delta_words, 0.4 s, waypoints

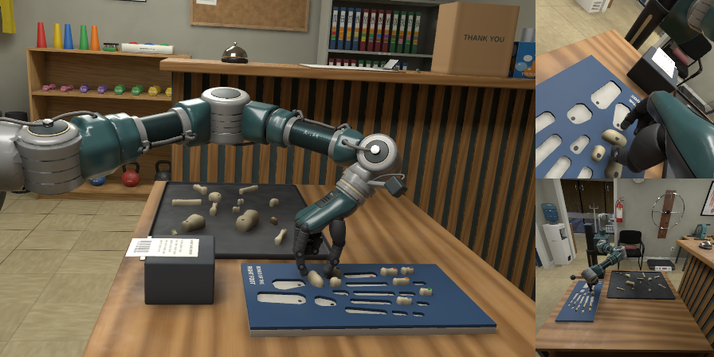R 104 372 817, -2 100 -4, -97 -3 -24, 15, tips 15 25 124, 15 67 125, 6 44 72, -10 41 65, -21 38 58. Base. Camera 413, 1 26 97, 100 -6 0

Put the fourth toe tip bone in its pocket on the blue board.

R left 17 up 42 away 41 ccw 9 close 5t500504500i500498500m500500502r500500500l500501501 B500500500
